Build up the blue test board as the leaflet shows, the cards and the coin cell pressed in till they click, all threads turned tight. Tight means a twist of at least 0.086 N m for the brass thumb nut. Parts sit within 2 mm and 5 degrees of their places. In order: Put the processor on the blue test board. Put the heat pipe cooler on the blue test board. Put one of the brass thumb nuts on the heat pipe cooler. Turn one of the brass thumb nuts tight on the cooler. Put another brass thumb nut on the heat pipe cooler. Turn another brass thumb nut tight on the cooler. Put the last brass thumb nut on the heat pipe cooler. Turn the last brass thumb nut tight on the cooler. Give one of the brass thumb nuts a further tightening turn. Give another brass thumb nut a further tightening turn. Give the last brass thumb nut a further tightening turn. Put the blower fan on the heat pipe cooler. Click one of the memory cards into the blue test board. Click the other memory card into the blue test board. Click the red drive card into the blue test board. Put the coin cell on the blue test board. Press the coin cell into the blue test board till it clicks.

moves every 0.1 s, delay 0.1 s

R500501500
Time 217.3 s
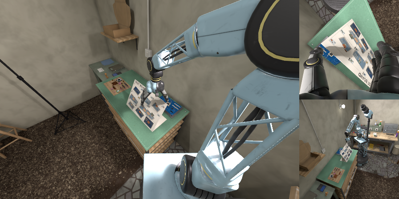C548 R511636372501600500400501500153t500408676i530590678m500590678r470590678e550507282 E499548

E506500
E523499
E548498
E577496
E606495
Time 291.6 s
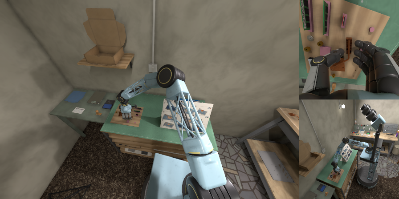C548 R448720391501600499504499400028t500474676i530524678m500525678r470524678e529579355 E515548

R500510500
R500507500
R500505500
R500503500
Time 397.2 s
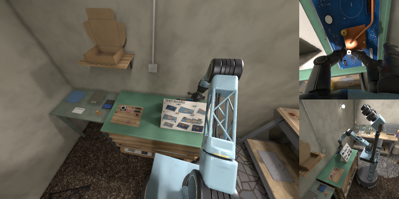C548 R623714422500600500550500586012t500481676i530606671m500516678r470606671e584565348 E515548

R500500500499551500500
R501500500500547500500
R501499499500540500500t500502499m500497499
R500500499500531500500t500501500m500499500
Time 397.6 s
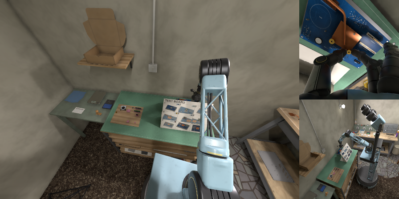C548 R623714422500600500595500532012t500481676i530606671m500516678r470606671e575568352 E515548

R500500500500522500500t500499500m500501500
R500500500500511499500m500501500
Rt500499500m500501500
Rt500499500m500501500
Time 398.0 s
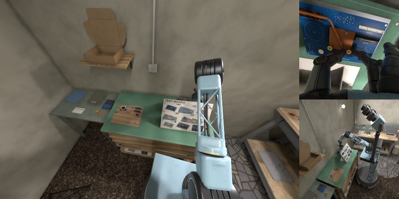C548 R623714422500600500600500499014t500480676i530606671m500517678r470606671e570569353 E515548

Rt500496500m500503500
hold
Ri500503498m500503500r500503498
R500500500500499500500t500499500i500511493r500511493
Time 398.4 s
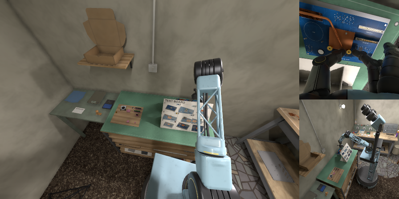C548 R623714422500600500600500499019t500477676i530606671m500520678r470606671e570569353 E515548

R500499500500489500500i500514490r500514490
R500498500500475500500i500512491r500512491
R501497500500461500500r500508493
R500496500500453501500i500505496
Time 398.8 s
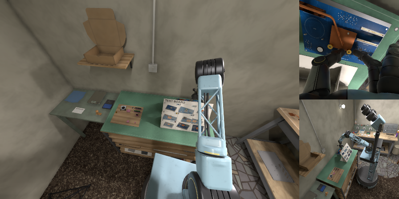C548 R623714422501600500599499515022t500476676i530618663m500521678r470619662e572568352 E515548

R500497501500448501500i500504496r500503497
R500498500500447500500i500503497r500505496
R500500500500447500500i500504496
R500500500500447501500r500503497e522496492
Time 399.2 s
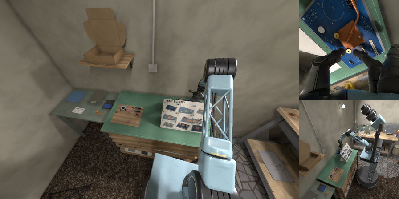C548 R623713422500600500566500575022t500476676i530621660m500521678r470622660e581565349 E515548

R500499500501447501500
R500500500501447501500
R499500500500447500500
R500500500500447500500
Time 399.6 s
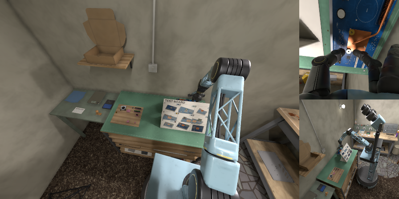C548 R623713422500600500497500600022t500476676i530621660m500521678r470625657e591564346 E515548

R499500500500447500500
R501499499501447500500
R500500499501447500500
R500500499500448501500
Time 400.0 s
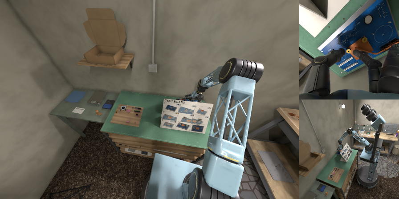C548 R623713422500600500430500571022t500476676i530621660m500521678r470625657e600564342 E515548

R500500500500448501500
R501500500500447500500
R500500500501447500500
R499500499501447500500
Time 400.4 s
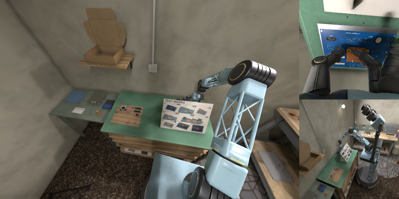C548 R623713422500600500400500504022t500476676i530621660m500521678r470625657e610566338 E515548

R500501499500447500500
R500502499500448500500t500502500i500503497m500499500
R500504500500455501500t500505500m500495500
R500504500500466501500t500506500
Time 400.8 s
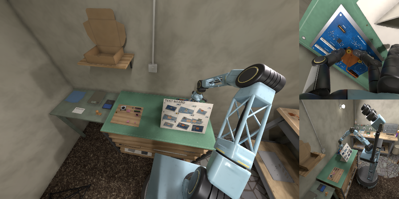C548 R623714422501600500424500435022t500476676i530621660m500521678r470625657e620569335 E515548

R501503500500491500500t500506500m500495500
R499501500500517500500t500502499m500498499
R499500500500538500500t500503498i500501499m500495497r500495504
R499500500500548500500i500498501r500493506
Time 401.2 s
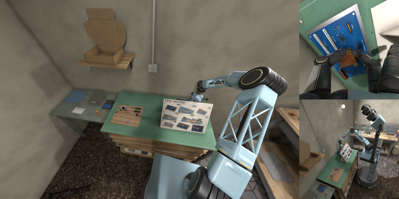C548 R623715422500600500437500423013t500481676i530620661m500517678r470625657e622571334 E515548

R500500500500552500500t500505499i500497503m500495499r500492506
R500500500500553500500t500505499i500498502r500492506
R500500500499553500500i500499500r500492506
R500500500499554500500i500498501r500493505e471493512
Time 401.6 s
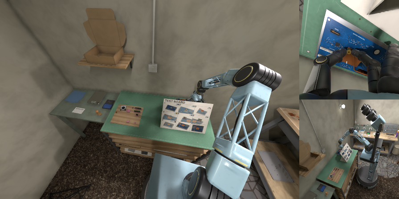C548 R623715422500600500402500482012t500481676i530616665m500516678r470616664e614568337 E515548

R499500500499555500500m500495498r500493505
R499500500500555499500
R500500500499555500500
R500500500499555500500r500498501
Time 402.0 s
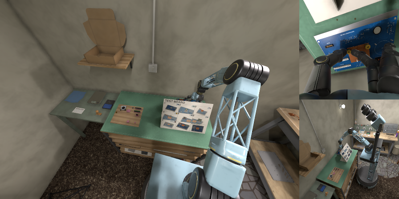C548 R623715422500600500417500555012t500481676i530609670m500516678r470608670e603565342 E515548

R500500500499555500500
R500500500500555499500
R500500500500555499500
R500500500500555500500
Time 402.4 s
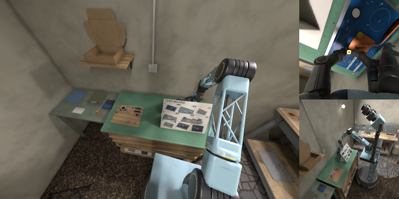C548 R623715422500600500479500598012t500481676i530608670m500516678r470606671e593565345 E515548

R500500500500555500500
R500500500499555500500
R500500500499554500500
R500501500500553500500
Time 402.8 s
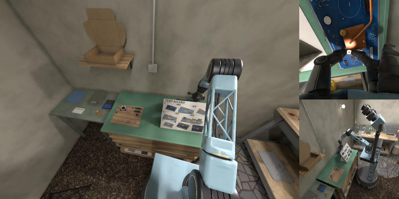C548 R623715422500600500554500584012t500481676i530608670m500516678r470606671e583566349 E515548

R500500500500550500500
R500500500500546500500
R500500500500538500500t500502499i500503498m500497499
R500500500500529499500t500499500i500501500m500499500
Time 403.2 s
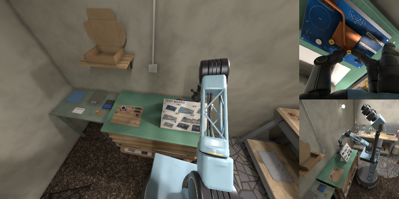C548 R623715422500600500596500529012t500481676i530608670m500516678r470606671e575568352 E515548

R500500500499519499500m500501500
R500501500499509500500t500499500
Rt500499500i500499501m500501500
Rt500498500i500501500m500501500
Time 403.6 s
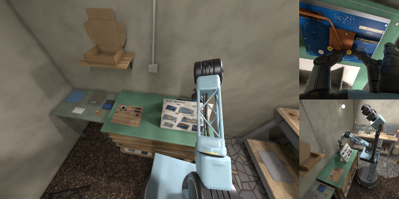C548 R623715422500600500600500499014t500480676i530609670m500518678r470606671e570569353 E515548

Rt500496500m500503500
hold
Ri500507495r500508495
R501499500500498500500i500511491r500513491
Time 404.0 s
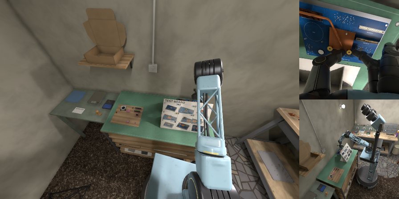C548 R623715422500600500600500499020t500477676i530608671m500520678r470606671e571569353 E515548

R501498500501486500500i500508494m500501500r500514490
R501497500501472500500i500505496r500511492
R501496500500459500500i500505496r500507495e514493493
R500496500500452500500i500505496r500503497
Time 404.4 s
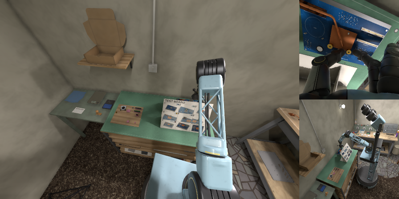C548 R624714422500600500598500518022t500476676i530614666m500521678r470621660e573568352 E515548

R499497500500448500500i500505496
R500498500500447500500i500505496
R500500500500447500500i500505496r500501499
R500500501500447501500i500505496
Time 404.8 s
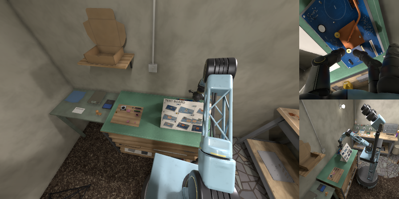C548 R623713422500600500563500577022t500476676i530617663m500521678r470624657e581565349 E515548

R500500500500447501500i500505495
R500499499501447501500i500504496
R499500499501447500500i500505496
R500499500500447500500
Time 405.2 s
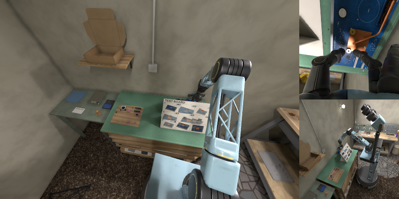C548 R623713422500600500493500600022t500476676i530620661m500521678r470624657e591564345 E515548

R500500500500447500500i500504496
R500500500500447500500i500501499
R500500499501447501500
R500500500500447501500e522503492
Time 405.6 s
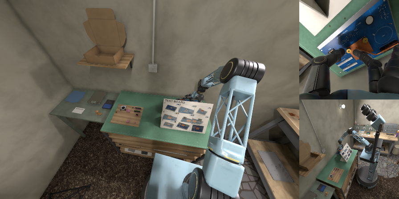C548 R623713422500600500427500568022t500476676i530625657m500521678r470624657e601564342 E515548

R500501500500448500500
R499500500501447500500
R500500499501447500500
R501500499500447500500
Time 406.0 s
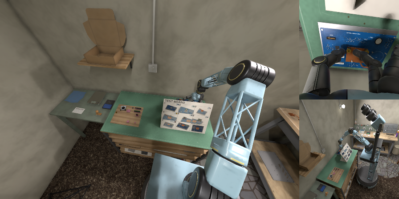C548 R623713422500600500400500501022t500476676i530625657m500521678r470624657e610566338 E515548

R500502500500447500500
R499503500500449501500t500503500m500498500
R501503499501457501500t500506500m500495500
R501503500501470500500
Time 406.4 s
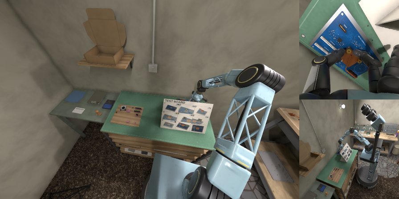C548 R623714422500600500426500433022t500476676i530625657m500521678r470624657e620569335 E515548

R499502500500497500500t500506500m500495500
R498501500500522500500t500502499i500499501m500497499
R499501500500541500500t500504498i500495504m500495498r500495505
R500500500499549500500i500493506r500493506
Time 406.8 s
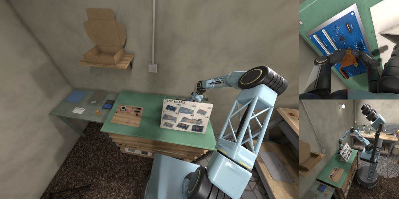C548 R623715422500600500434500425013t500481677i530625657m500517678r470624657e621571334 E515548

R500500500499552500500t500505498i500493506m500494498r500493506
R500500500499553500500i500492506r500493505
R500500500500554500500i500493506r500492505
R500500500500554500500i500494504r500493505
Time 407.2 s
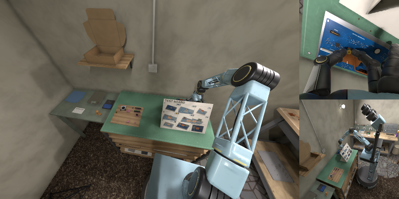C548 R623715422500600500401500485011t500481676i530616664m500516678r470617664e613568338 E515548

R500500500500554500500i500495503r500492505
R500500500499555500500
R500500500499555500500i500496502
R500500500499555500500
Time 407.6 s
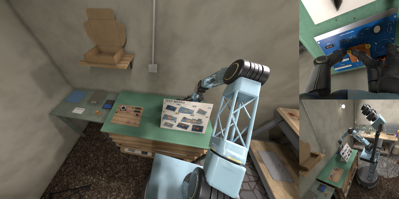C548 R623715422500600500419499558011t500482676i530609669m500516678r470607670e603565341 E515548

R500500500499555499500
R500500500499555499500
R500500500500555500500
R501500500500555500500
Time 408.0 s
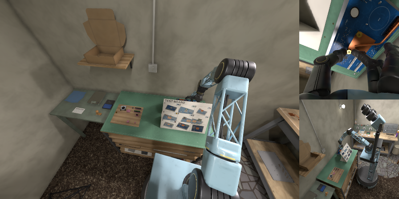C548 R623715422500600500483500599011t500482676i530606670m500516678r470606670e593565345 E515548

R501500500500555500500e472503510
R500500500499555500500
R500500500500554499500
R501500500500553499500
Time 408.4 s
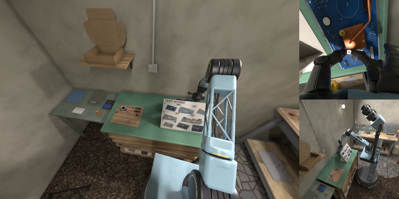C548 R624715422500600500557500582011t500482676i530606670m500516678r470606670e583566349 E515548

R500500500500549500500
R501500500500544500500t500504499i500499501m500495498
R501500500499536500500t500502499m500498499
R500500500499528500500t500500499i500500499m500501500
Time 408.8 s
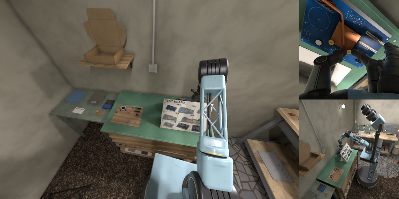C548 R623715422500600500596500526011t500481676i530606670m500516678r470606670e574568352 E515548

R500500500500517500500t500499500i500500499
Rm500501500
Rt500499500i500501500m500501500
R500501500t500498500m500502500
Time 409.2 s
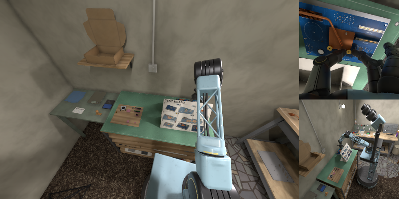C548 R624714422500600500600500499014t500480676i530606670m500517678r470606670e570569353 E515548

Rt500496500m500503500
Rm500503500
Rt500498500i500504498r500504497
R500499500500491500500i500511493r500511493
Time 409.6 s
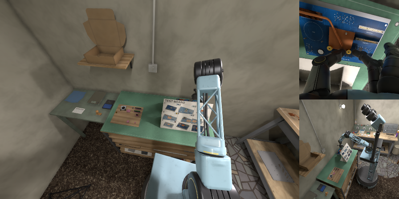C548 R624715422500600500600500500020t500477676i530607670m500520678r470606670e570569353 E515548

R500498501500477500500i500513491m500501500r500513492
R500497501500462500500i500511491r500511492
R500497500500453500500i500507494r500508494
R500497500500448500500i500505496
